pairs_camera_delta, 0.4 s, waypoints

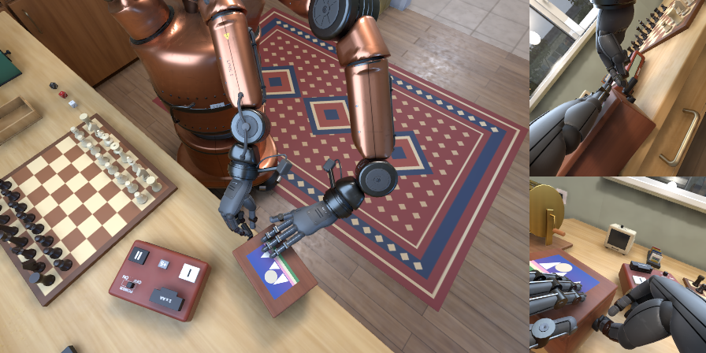R -36 112 597, 31 77 55, -72 57 -39, 2, tips 13 29 104, 13 50 104, 6 36 61, -8 34 55. L 63 126 618, -27 58 77, 83 -26 49, 20, tips 47 -87 62, 22 -116 86, 4 -123 92, -15 -117 87. Camera 1411, -2 -46 -89

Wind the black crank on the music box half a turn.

R: position x=-2 y=+2 z=+0 rotation rx=+0.1 ry=-0.1 rz=-0.3 grip=-2 thumb thumb_x=+0 thumb_y=+8 thumb_z=-2 index index_x=+1 index_y=-8 index_z=-2 middle middle_x=+0 middle_y=+1 middle_z=+0 ring ring_x=+0 ring_y=+0 ring_z=-1 | L: position x=+18 y=-24 z=-11 rotation rx=+0.6 ry=-1.5 rz=-2.5 grip=-2 thumb thumb_x=+0 thumb_y=+0 thumb_z=+0 index index_x=+0 index_y=-4 index_z=-5 middle middle_x=-1 middle_y=+3 middle_z=+4 ring ring_x=+0 ring_y=-4 ring_z=-5
